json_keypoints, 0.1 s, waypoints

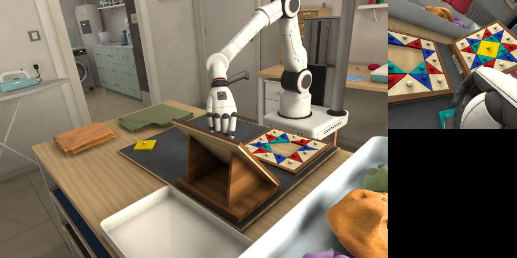R 590 71 41, -1 0 -100, 64 77 -1, 11, tips 25 44 155, 25 90 157, 8 62 105, -14 57 93, -31 56 84. Base. Camera 1251 775 510, -53 -75 -40, -79 61 -10
{"arm": {"points": [592.0, 71.1, 161.1, 580.5, 59.3, 41.2, 600.1, 83.1, 41.0], "thumb": [24.6, 43.5, 154.7], "index": [24.7, 89.6, 157.1], "middle": [8.5, 61.6, 105.4], "ring": [-14.3, 57.1, 93.4], "little": [-30.8, 55.8, 84.2]}, "base": [0.0, 0.0, 0.000]}

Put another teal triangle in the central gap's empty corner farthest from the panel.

{"arm": {"points": [594.3, 68.7, 154.9, 583.6, 56.2, 35.1, 603.3, 79.9, 34.8], "thumb": [23.7, 43.4, 154.7], "index": [24.8, 88.5, 157.0], "middle": [8.2, 61.7, 105.7], "ring": [-14.3, 57.0, 93.5], "little": [-30.6, 55.8, 84.3]}, "base": [-0.5, 0.5, 0.000]}
